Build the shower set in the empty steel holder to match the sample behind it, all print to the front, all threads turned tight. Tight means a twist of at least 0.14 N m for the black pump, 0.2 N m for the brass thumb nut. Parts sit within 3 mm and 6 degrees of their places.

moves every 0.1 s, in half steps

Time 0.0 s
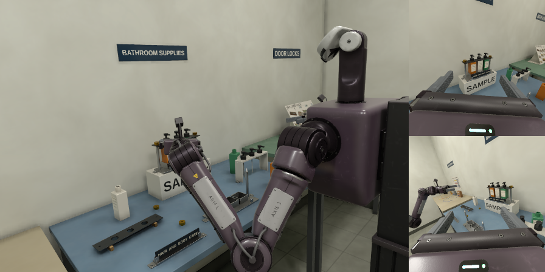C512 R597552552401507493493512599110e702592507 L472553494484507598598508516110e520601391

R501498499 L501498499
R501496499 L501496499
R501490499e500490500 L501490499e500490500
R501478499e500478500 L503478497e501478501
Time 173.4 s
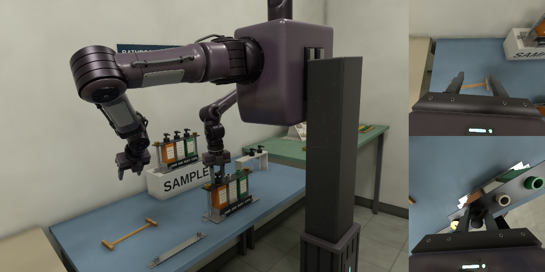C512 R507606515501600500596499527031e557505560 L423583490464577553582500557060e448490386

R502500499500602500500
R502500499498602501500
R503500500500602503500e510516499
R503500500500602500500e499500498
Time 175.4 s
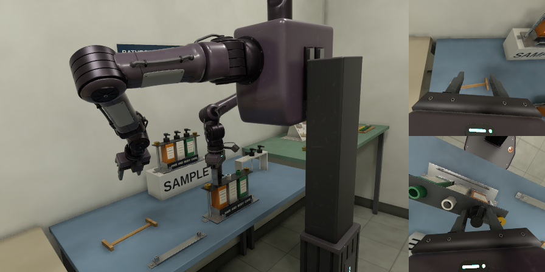C512 R507606515500600500463500407044e560511560 L423583490464577553582500557060e448490386

hold
R503500500
hold
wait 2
R503470500e492472506
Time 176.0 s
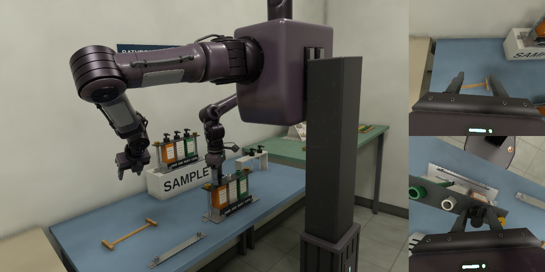C512 R507605515501600500462500407044e560512560 L423583490464577553582500557060e448490386

R504438502500498500506e488442513
R509420511500490500500e493416519
R518420524500476500500e516430526
R532450557500448500500e546454532
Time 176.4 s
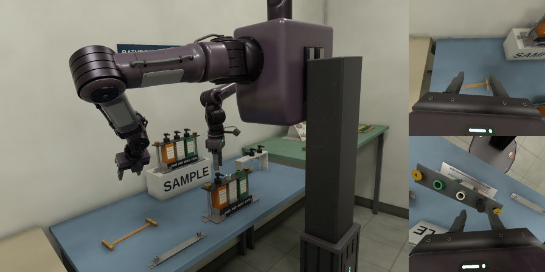C512 R509591518500600500471500404049e560497564 L423583490464577553582500557060e448490386

R548486585500424500500e572468539
R556502597500412500500e579472535
R556504597500410500500e574472526
R554504595499410498500e572468520
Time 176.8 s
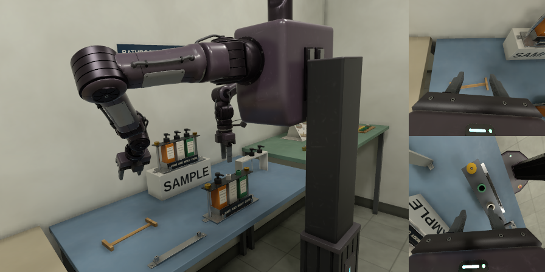C512 R519589538500600500532500405050e577490572 L423583490464577553582500557060e448491386

R553504594500410500500e568470516
R552504595500410500500e570476512
R553502597500410500500e563474507
R556502597500410500500
